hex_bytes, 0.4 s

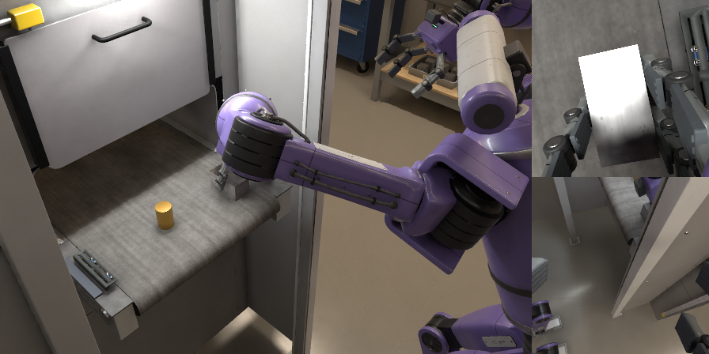R 300 594 1057, -69 68 -25, -31 4 95, 128. L -99 865 1039, -26 93 24, 68 0 73, 50. Camera 904, 0 64 77, 100 1 0

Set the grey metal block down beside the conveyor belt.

800800800800800800000800800800800800800609
